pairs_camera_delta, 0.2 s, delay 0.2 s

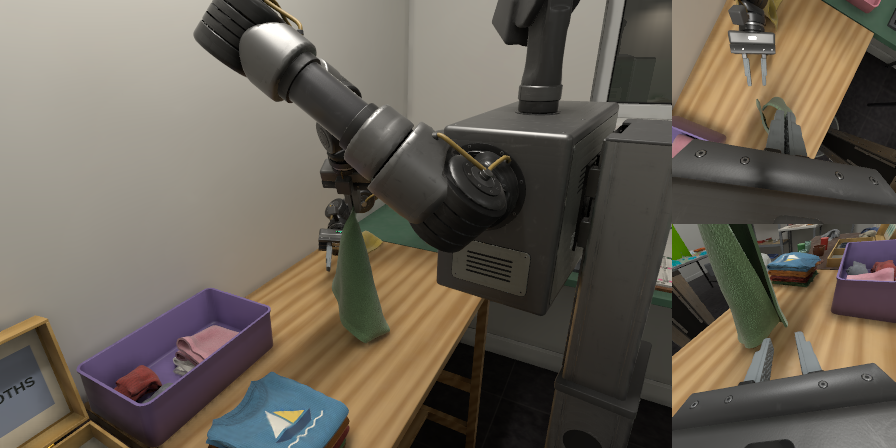R 1 114 1184, -6 69 -72, -100 -6 3, 31. L 43 -40 1011, 17 69 70, 95 8 -31, 3. Base. Camera 662, -4 -93 -37

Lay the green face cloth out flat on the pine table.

R: position x=-19 y=+18 z=-28 rotation rx=+0.1 ry=-10.0 rz=+0.2 grip=-3 | L: position x=+0 y=+0 z=+0 rotation rx=+0.0 ry=+0.1 rz=+0.0 grip=+2 | base forward=+0 left=+0 turn_left=+0.0
